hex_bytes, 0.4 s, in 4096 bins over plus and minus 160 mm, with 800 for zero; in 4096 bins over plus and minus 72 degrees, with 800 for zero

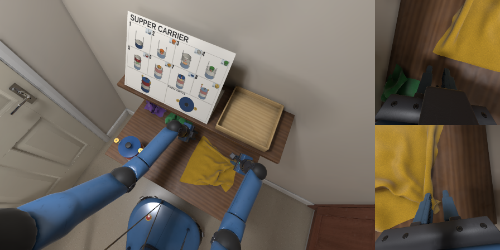R 274 989 224, -18 88 43, 41 -33 85, 24. L 55 990 365, 46 87 16, -38 36 -85, 24. Base. Camera 1037, 2 92 40, 100 -2 0

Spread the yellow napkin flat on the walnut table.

7F977B6E484C7EC714B6285993F6937E9795749B2C800800800
